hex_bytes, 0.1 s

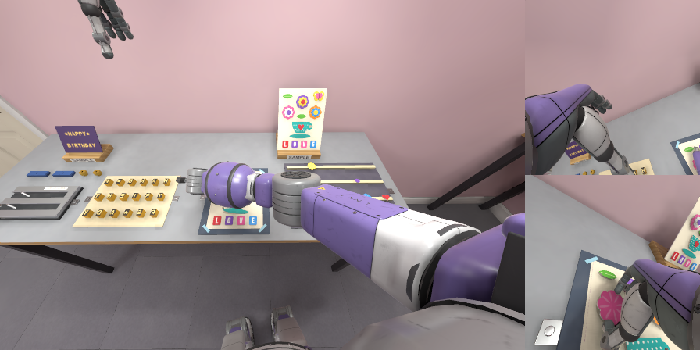R -157 595 402, 0 100 1, 36 -1 93, 31, tips 14 15 112, 15 78 113, 6 44 67, -10 42 59. L -285 104 418, 0 100 0, 20 0 -98, 96, tips 15 12 123, 21 -106 124, 4 -106 125, -13 -107 122. Base. Head -11 52. Camera 596, 0 78 62, 100 0 0

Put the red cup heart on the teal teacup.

80180276F80080080095E800800800800817800800800800800800800800800800800800800000800800800800800800800800800800800800800800800800800
